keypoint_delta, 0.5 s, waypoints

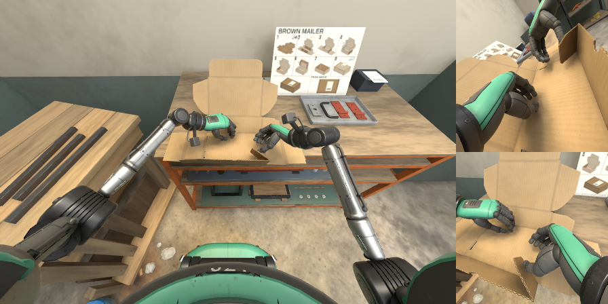R 113 442 357, -62 79 -5, 2 8 100, 43, tips 14 19 124, 21 77 125, 4 77 125, -12 77 122, -27 79 109. L 0 475 425, 32 94 14, -88 35 -33, 11, tips 15 -35 123, 21 -61 125, 4 -61 125, -13 -62 122, -27 -63 109. Base. Head 0 46. Camera 495, 0 81 59, 100 0 0

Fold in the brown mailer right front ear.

R485511496499491478499505485t503499501i500499500m500499500r500499500l500500500 L498517498471512485526492506t504531503i500500500m500501500r500500500l500500500 B500500500 E501500
